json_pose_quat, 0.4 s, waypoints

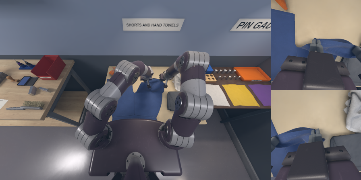R 541 -254 951, 41 0 -91, 0 -100 0, 4. L 540 -92 951, 41 -1 -91, 0 -100 1, 4. Base. Head 0 58. Camera 12 -2 1622, 53 0 -85, 0 -100 0
{"right": {"position": [0.541, -0.254, 0.951], "rotation": [0.001, -0.978, -0.002, -0.211], "gripper": 0.004}, "left": {"position": [0.540, -0.092, 0.951], "rotation": [0.005, 0.978, 0.002, 0.210], "gripper": 0.004}, "base": [0.000, 0.000, 0.000], "head": [-0.002, 1.013]}

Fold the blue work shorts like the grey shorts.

{"right": {"position": [0.492, -0.254, 0.962], "rotation": [0.002, -0.978, -0.002, -0.208], "gripper": 0.005}, "left": {"position": [0.490, -0.092, 0.963], "rotation": [0.004, 0.978, 0.003, 0.207], "gripper": 0.000}}
